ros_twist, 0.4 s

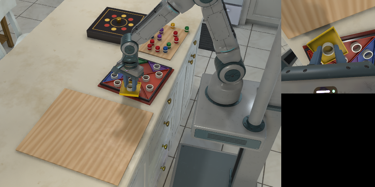R 463 115 73, 1 1 -100, 93 -36 0, 32. Base. Camera 142 1175 1096, 18 -70 -69, -97 -25 0

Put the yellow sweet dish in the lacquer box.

twist: {linear: {x: -0.007, y: -0.274, z: 0.000}, angular: {x: -0.01, y: -0.01, z: 0.63}}
gripper: {position: 0.023}
cmd_vel: {linear: {x: 0.000, y: 0.000}, angular: {z: 0.000}}
